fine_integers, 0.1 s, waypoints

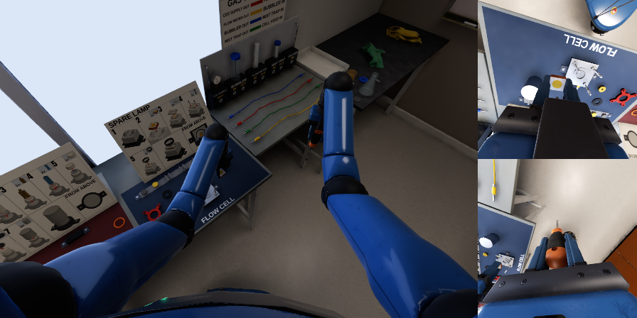R 662 -247 271, 0 0 -100, -24 -97 0, 32. L 581 103 126, 0 0 -100, -74 68 0, 29. Base. Camera 104 3 910, 57 3 -82, 6 -100 0
66185,-24735,27059,-31148,3753,39,3168,58134,10271,12621,-12616,28766,80,2935,0,0,0

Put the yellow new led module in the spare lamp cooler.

66145,-24654,27135,-31154,3656,16,22,58046,10343,12683,-12437,28875,43,2557,-2010,2677,340
